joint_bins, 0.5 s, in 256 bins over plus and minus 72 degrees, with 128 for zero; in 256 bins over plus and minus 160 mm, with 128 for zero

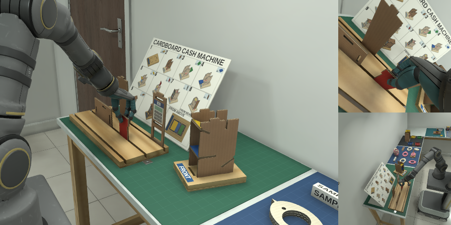R joints -37 23 10 104 -54 36 84, 449 302 62, 0 0 -100, 100 2 0, 1, tips 13 31 104, 18 45 105, 3 45 106. Torso joints 486. Base. Camera 34 -547 473, 52 76 -38, 83 -56 3

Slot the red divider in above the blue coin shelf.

145 107 131 136 150 127 99 1 128 128 128 128 128 128 128 128 128 128 128 128 128
